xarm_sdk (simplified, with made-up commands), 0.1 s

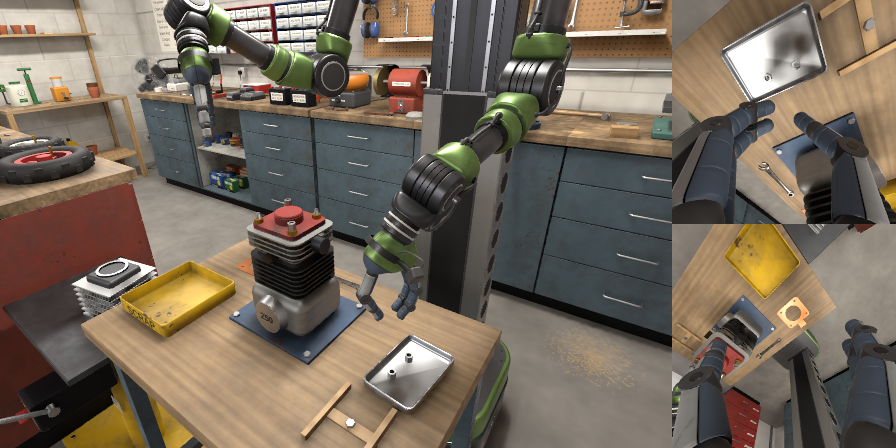R 535 -334 385, 0 0 -100, -59 -81 0, 126, tips 0 -75 146, 12 74 147, -12 74 147. L 544 124 110, 1 1 -100, 82 -57 0, 21, tips 0 20 146, 12 -18 147, -12 -19 147. Base. Camera 1027 395 549, -70 -56 -44, -61 79 -4
right.set_servo_cartesian([534.9, -334.4, 385.0, 180.0, -0.1, -36.1])
right.set_gripper_position(850)
right.move_thumb(0.0, -74.9, 145.6)
right.move_index(11.5, 73.7, 146.7)
right.move_middle(-11.5, 73.7, 146.7)
left.set_servo_cartesian([543.8, 123.7, 110.4, 180.0, -0.7, 55.0])
left.set_gripper_position(141)
left.move_thumb(0.0, 19.6, 145.6)
left.move_index(11.5, -18.1, 146.8)
left.move_middle(-11.5, -18.5, 146.7)
base.move(0.0, 0.0, 0.0)

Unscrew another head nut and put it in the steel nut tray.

right.set_servo_cartesian([535.1, -334.5, 385.0, 180.0, -0.1, -36.1])
right.move_index(11.5, 73.6, 146.7)
right.move_middle(-11.5, 73.6, 146.8)
left.set_servo_cartesian([552.4, 85.9, 169.7, 180.0, -0.7, 37.0])
left.set_gripper_position(145)
left.move_thumb(0.0, 19.7, 145.5)
left.move_index(11.5, -18.0, 146.9)
left.move_middle(-11.5, -19.0, 146.8)
base.move(-0.1, 0.0, 0.0)
